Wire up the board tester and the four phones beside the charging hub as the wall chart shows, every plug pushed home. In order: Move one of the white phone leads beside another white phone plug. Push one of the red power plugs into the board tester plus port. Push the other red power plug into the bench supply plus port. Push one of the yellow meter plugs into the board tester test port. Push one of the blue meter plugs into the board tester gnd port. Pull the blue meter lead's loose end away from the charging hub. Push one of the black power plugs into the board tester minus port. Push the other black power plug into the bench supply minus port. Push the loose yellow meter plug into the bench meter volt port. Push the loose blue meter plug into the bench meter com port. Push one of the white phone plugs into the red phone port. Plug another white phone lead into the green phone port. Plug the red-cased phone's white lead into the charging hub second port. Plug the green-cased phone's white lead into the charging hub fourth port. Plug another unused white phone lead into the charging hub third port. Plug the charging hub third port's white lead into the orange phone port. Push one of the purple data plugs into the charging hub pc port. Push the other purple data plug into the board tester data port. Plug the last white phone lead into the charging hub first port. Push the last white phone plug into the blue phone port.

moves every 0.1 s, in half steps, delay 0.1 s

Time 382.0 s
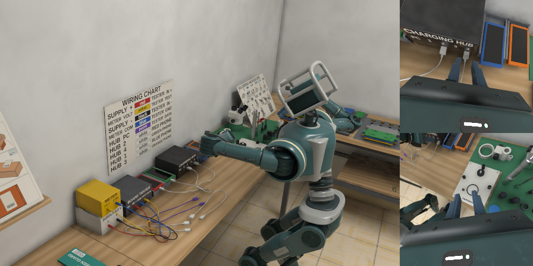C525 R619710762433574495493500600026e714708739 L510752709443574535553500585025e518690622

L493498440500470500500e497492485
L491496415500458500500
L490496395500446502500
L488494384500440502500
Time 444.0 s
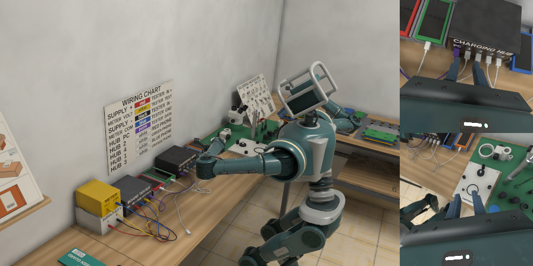C525 R619710762433574495493500600026e714708739 L497753686442574533550500587032e514702595

L493498436500458500500
L494498422500448500500
L493496413500442500500e500498488
L494496409500440502500
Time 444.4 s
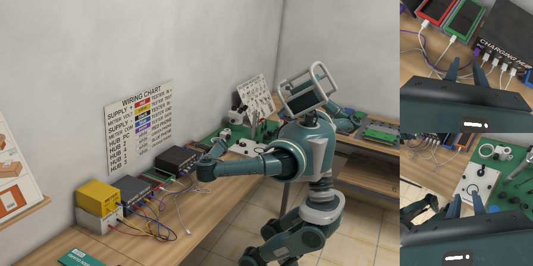C525 R619710762433574495493500600026e714708739 L496752671435575513520500598032e515704592

L494496408500440502500
L496498408498440500500e500484488
L498498408498440500500e498458489
L498496408498440500500e499450486
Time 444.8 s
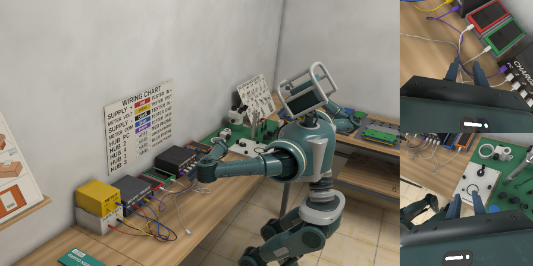C525 R619709762433574495493500600026e714709740 L496752652435574484476500597032e515702589

Re500500500 L498496408498440500500e501450482
L500496409500440500500e504448478
L502496409500438500500e506452477
L504496411498440500500e508456477
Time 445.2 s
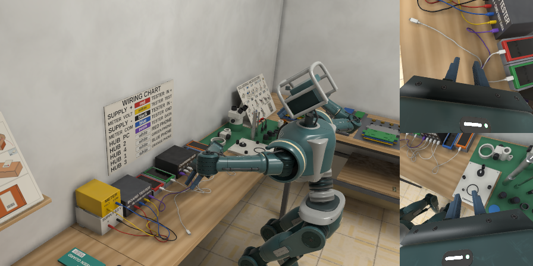C525 R619709762433574495493500600026e714708739 L496751632448575458436499577032e515692584

L503496413498440500500e510476469
L503496417500440500500
L504500419500440500500
L508504424498440500500e510498465
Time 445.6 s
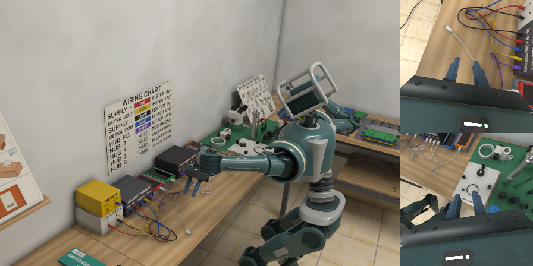C525 R619709762433574495493500600026e714709740 L497751611476575438407500536032e518687575

L508506430498444500500e512490468
L504510434500454500500
L502516433500466500500
L500526433500482500500
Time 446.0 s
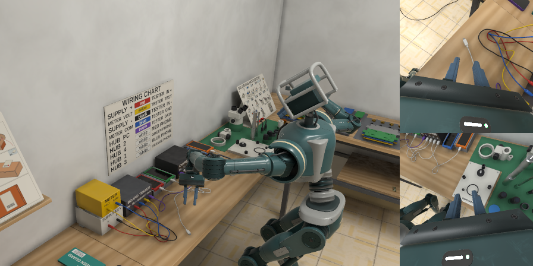C525 R619710762433574495493500600026e714709740 L498753598497575434400500504032e520687569

L499534437
L498530455
L498520475
L500512490
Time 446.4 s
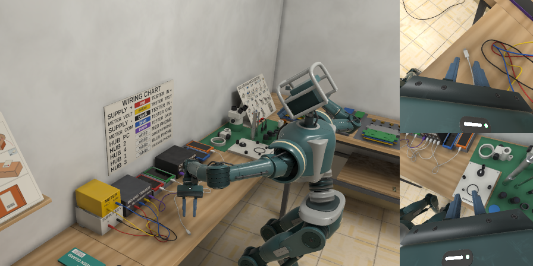C525 R619709762433574495493500600026e714709740 L498759587501575434400500499032e524690560

L501506496
hold
L500500500
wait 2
L499506492
L501516482
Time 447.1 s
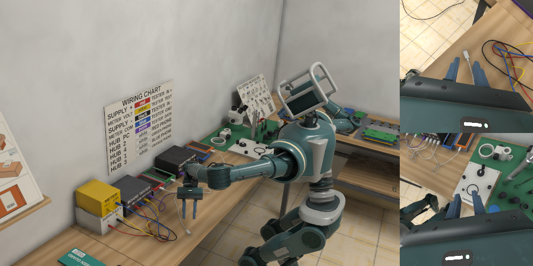C525 R619710762433574495493500600026e714709740 L498760586501575433400500499032e525690559

L501528470500498500500
L503534462
L502532468500498500500
L502528480
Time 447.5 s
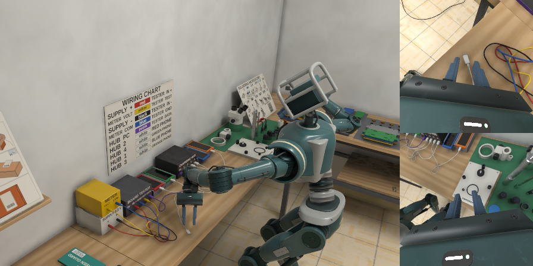C525 R619710762433574495493500600026e714709740 L499765580501575433400500498032e527692555

L500524488
L499520492
L501512496
L500506498500500500500
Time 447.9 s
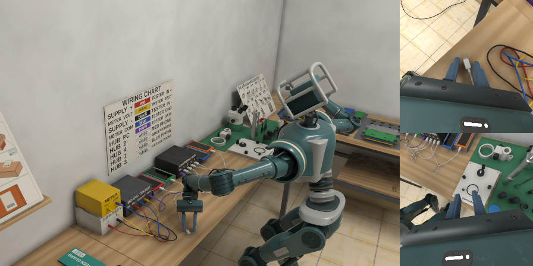C525 R619709762433574495493500600026e714709740 L499770576501574433400500498031e527694554

L500506500500500500468
hold
hold
hold
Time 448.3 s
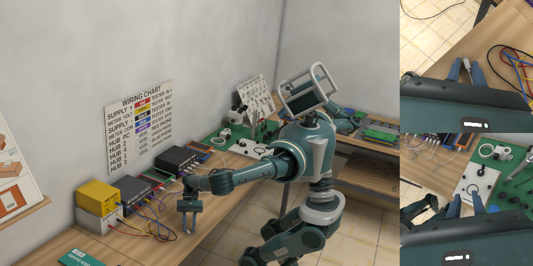C525 R619710762433574495493500600026e714709740 L499770577501574433400499498022e527694555

hold
hold
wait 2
L502494502
L501480508
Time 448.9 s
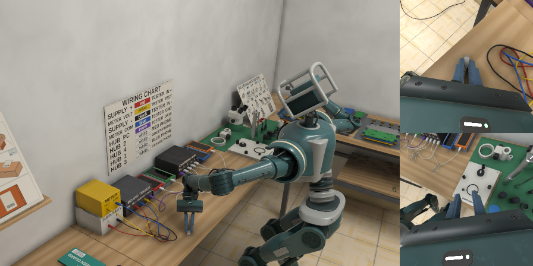C525 R619710762433574495493500600026e714709740 L499770577501574433400500498012e527694555

L503456519e500482502
L509440530500502500500e497476508
L520436546500514500500
L534438559498530500500
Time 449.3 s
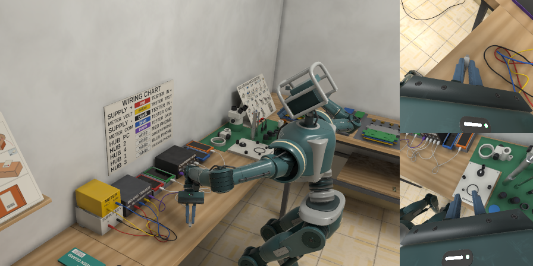C525 R619710762433574495493500600026e714709740 L500760582500575433400500500012e527691555

L548438574498540500500
L556436583500542498500
L560440586500544498500e475460559
L559444590500544498500e474446579
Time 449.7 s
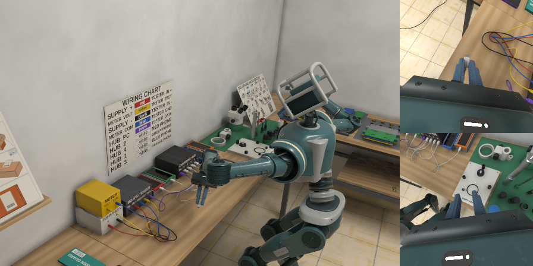C525 R619709762433574495493500600026e714709740 L511747598480575436404500529012e524687560

L558448596500544500500e478424602
L557456602500546498500e492400623
L556464606500546498500e512390638
L554474609500544498500e524410636
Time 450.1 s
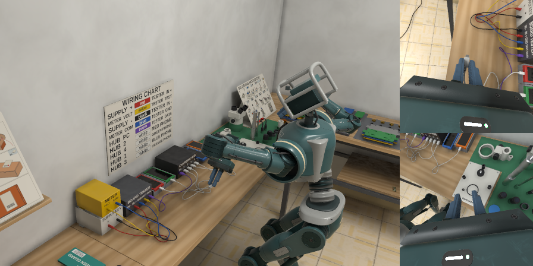C525 R619710762433574495493500600026e714708740 L525735622457574448423500564012e521664588

L551484615500544498500e535430634
L550490619500544498500e536456626
L551492621500544498500e534480614
L551494623502546498500e535494602
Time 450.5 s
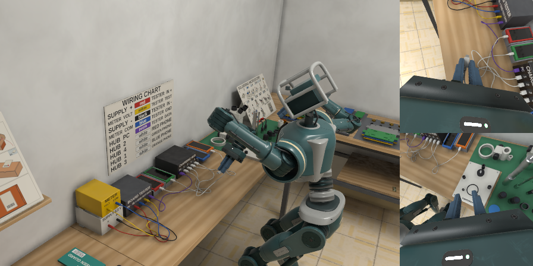C525 R619710762433574495493500600026e714708740 L535732647443574464447501585012e528654616

L549496625502548498500e536500592
L545498626502548498500e538504584
L534506630500548498500
L523518634500550498500
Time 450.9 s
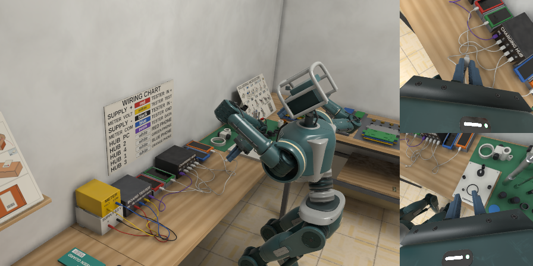C525 R619709762433574495493500600026e714708740 L544731670435574483475501597012e534654630

L505530633502550498500
L489538630502550498500
L476548624502550498500e495550530
L467556618502552500500
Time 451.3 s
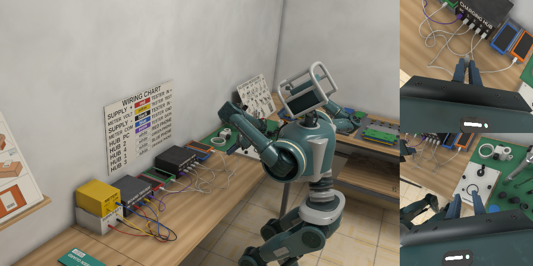C525 R619710762433574495493500600026e714709740 L542739701434575510516501599012e538663644

L457566604502550500500
L452572587502544498500
L452570563502536498500
L456562541502530500500
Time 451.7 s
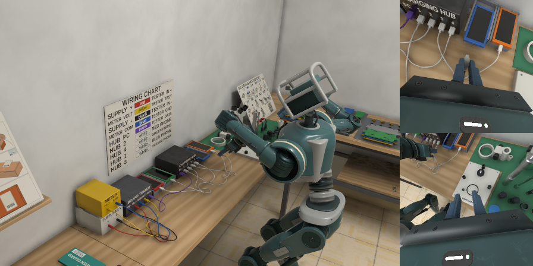C525 R619709762433574495493500600026e714709740 L534752718440575528543501590012e535672647

L464552528502518500500
L468544521
L475528514e501516506
L484512509
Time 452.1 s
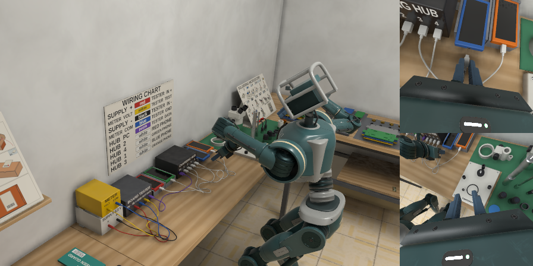C525 R619710762433574495493500600026e714709740 L526762723443574535552500585012e533680647

L491502506
L495502503
L498500502
L498500502
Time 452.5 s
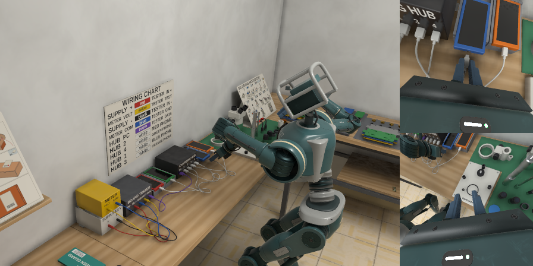C525 R619710762433574495493500600026e714709740 L524763725443574535553500585012e533681647

hold
hold
hold
L497500504
L495498507
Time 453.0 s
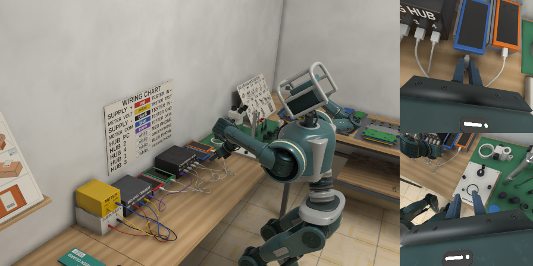C525 R619710762433574495493500600026e714709740 L524763725443574535552500585012e533681647

L492498509
L490500508
L491500506
L489502506
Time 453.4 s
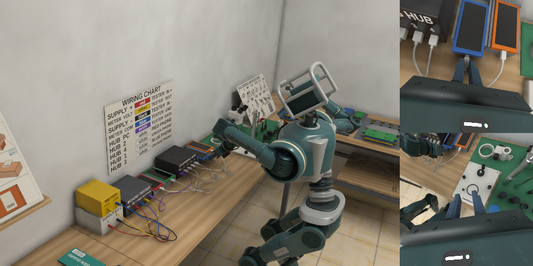C525 R619709762433574495493500600026e714709740 L522763726443574535553500585012e533682648

L489502506
L489502506
L491502506
L491502506
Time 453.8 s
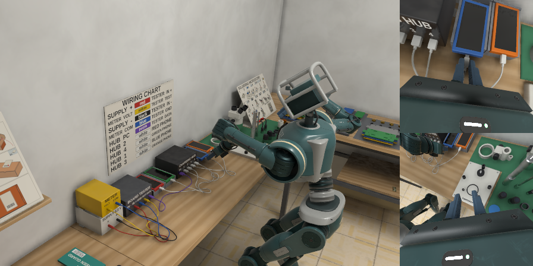C525 R619709762433574495493500600026e714709740 L520763728443574535552500585012e533683648

L491502506
L489502506
L489502506
L489502506
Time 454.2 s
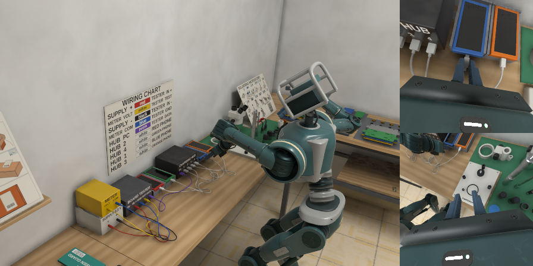C525 R619709762433574495493500600026e714709740 L518763729443574535552500585012e533684648

L491502506
L491502506
L491502506
L491502506
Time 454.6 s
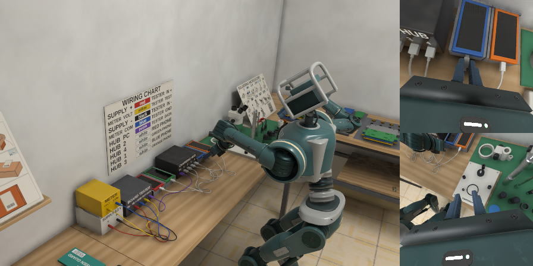C525 R619709762433574495493500600026e714709740 L516763730443574535552500585012e533684648

L491502504
hold
hold
L489502506
L484504507502500502500
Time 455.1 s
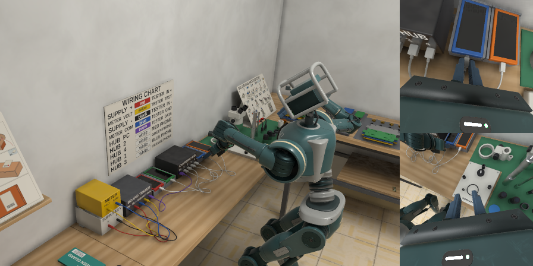C525 R619709762433574495493500600026e714709740 L516763731443574535553500585012e533685648

L482504511503500505500
L482504511
L482504511
hold
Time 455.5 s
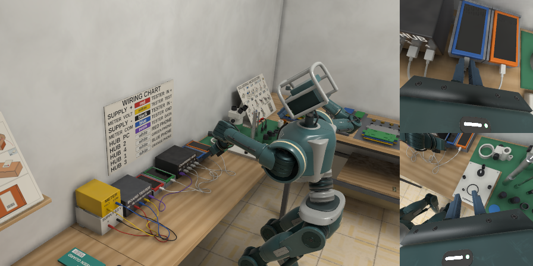C525 R619709762433574495493500600026e714709740 L515763731442574535552500585012e533685649

L491502504500500500500
L496500501500500498500
L498500502
L498500502500500500500
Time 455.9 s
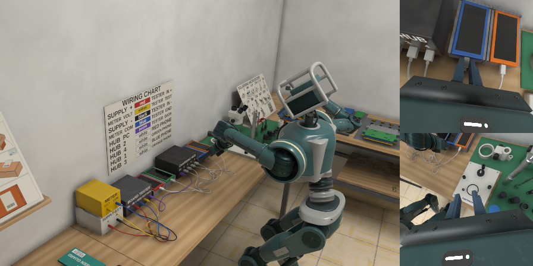C525 R619710762433574495493500600026e714709740 L515763731443574535553500585012e533685648

hold
hold
L498500502500500500510
L498500502500500500509
hold
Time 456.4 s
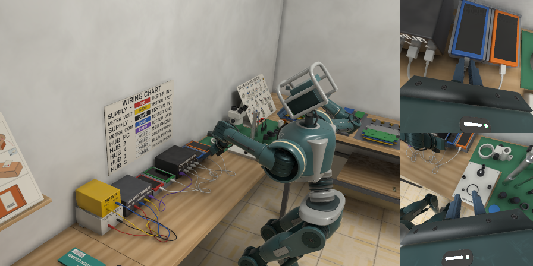C525 R619709762433574495493500600026e714709740 L515763731443575535552500585015e533685648

hold
L500498500
L503488496
L509476494
L521464487
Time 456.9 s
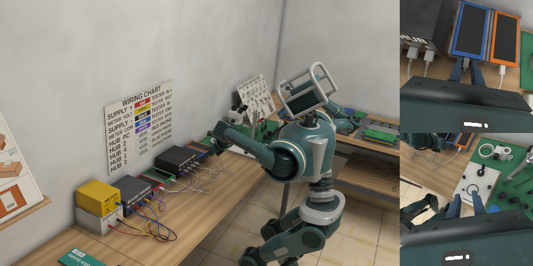C525 R619710762433574495493500600026e714709740 L515762731443575535553500585021e533685648

L530458481e502458490
L528464481
L521476485
L511488494
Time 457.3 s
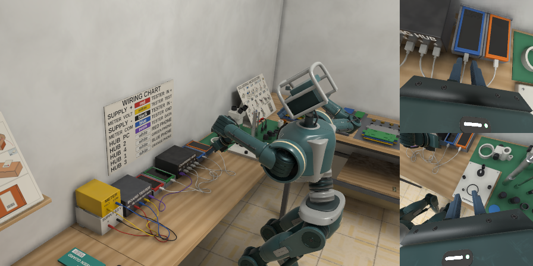C525 R619710762433574495493500600026e714709740 L520754728443574535553500585021e533677646

hold
L500500500
hold
L502500498
L509494494
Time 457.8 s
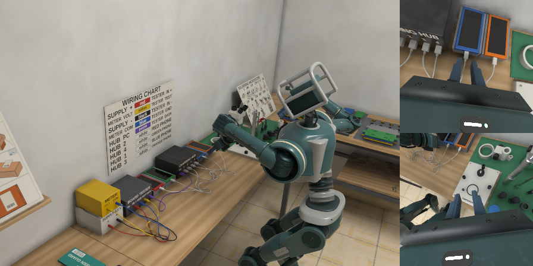C525 R619709762433574495493500600026e714709740 L522752727443574535553500585021e533676645

L521486485
L536472468
L544460449
L536454421
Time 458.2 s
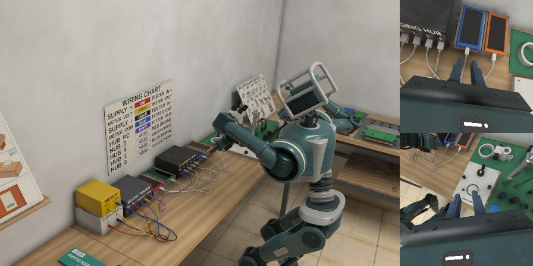C525 R619710762433574495493500600026e714709740 L526749723443574535553500585021e533672644

L522450398e482440430
L502452387e479440411
L486456384e478452398
L480460383e478462386
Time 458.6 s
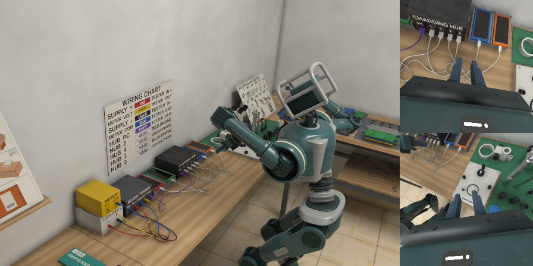C525 R619709762433574495493500600026e714709740 L532739703443574536553500585021e529660629

L479458380498498500500e486468376
L479458380e494474365
L480460385e503484358
L482464395e511496362
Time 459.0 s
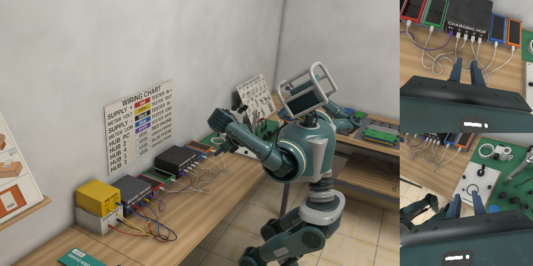C525 R619710762433574495493500600026e714709740 L528730678443574536553500585021e526653602

L485470414e515506381
L490482452
hold
L498500500
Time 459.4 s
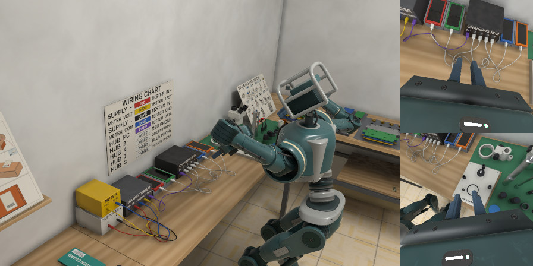C525 R619709762433574495493500600026e714708740 L525723661443574536553500585021e529654578

hold
hold
hold
hold
